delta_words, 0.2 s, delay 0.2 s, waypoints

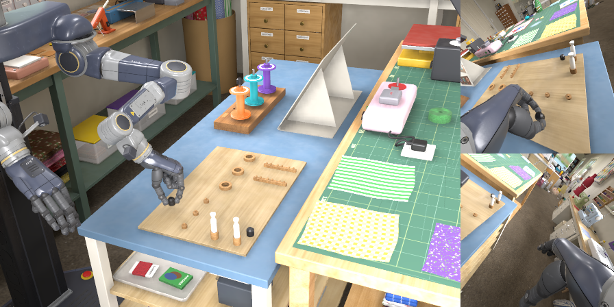R -403 636 918, 0 100 0, 85 0 -53, 96, tips 15 -12 123, 21 106 124, 4 106 125, -13 107 122, -28 104 102. L -191 766 1157, 4 98 -17, -98 0 -22, 6, tips 15 -31 124, 16 -59 125, 6 -44 67, -9 -40 58, -21 -40 53. Base. Camera 808, -2 48 88, 100 5 0

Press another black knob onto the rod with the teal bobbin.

R right 0 tipaway 0 L up 27 tipaway 0 close 6t501485495i502513495m500500496r499498498l500499499 B500499500
